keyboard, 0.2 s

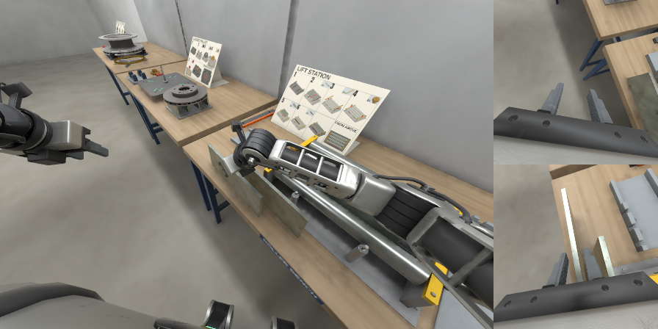R -51 393 370, -37 80 47, 79 0 62, 30. L -386 272 302, -10 84 53, 98 0 19, 46. Base. Head 11 46. Camera 503, 0 72 70, 100 0 0

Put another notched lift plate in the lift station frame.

R> d1 f9
